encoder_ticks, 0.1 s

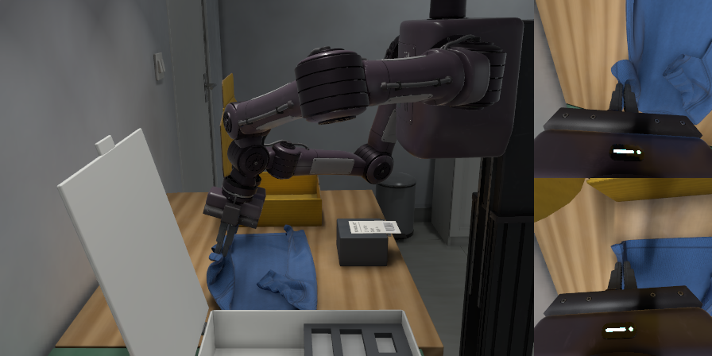R joints 13 7 -29 97 13 -91 102, 537 -108 45, 31 -8 -95, -95 -8 -31, 4. L joints 93 38 -109 102 -64 -17 60, 528 151 104, 30 -1 -95, -95 3 -30, 3. Torso joints 736. Base. Camera 378 1123 554, 5 -95 -29, -100 -4 -3
2198,2133,1718,3149,2191,1017,3211,4,3112,2483,805,3208,1318,1860,2734,3,736,0,0,2048

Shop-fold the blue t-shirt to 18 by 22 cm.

2176,2154,1706,3185,2200,1044,3221,3,3117,2492,798,3281,1300,1794,2849,3,733,0,0,2048
